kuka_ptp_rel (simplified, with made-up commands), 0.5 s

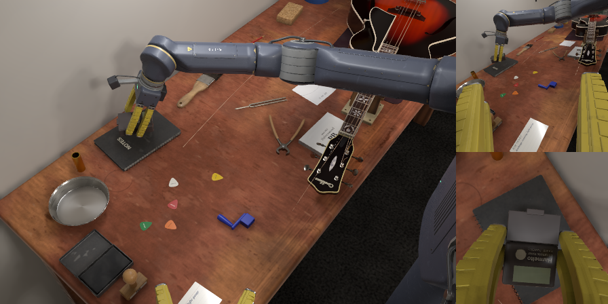R joints 75 13 -63 44 -138 82 -30, 874 -123 75, 37 24 -90, 54 -84 0, 66. L joints 1 56 20 122 -76 76 -70, 443 325 273, 34 -92 -18, -94 -33 -5, 110. Camera 300 581 972, 24 -60 -76, -93 -38 0

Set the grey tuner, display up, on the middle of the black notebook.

R: PTP_REL {A1 -1.11, A2 -0.46, A3 0.12, A4 -1.22, A5 0.22, A6 -1.74, A7 -0.21}
R: GRIP(57.1)
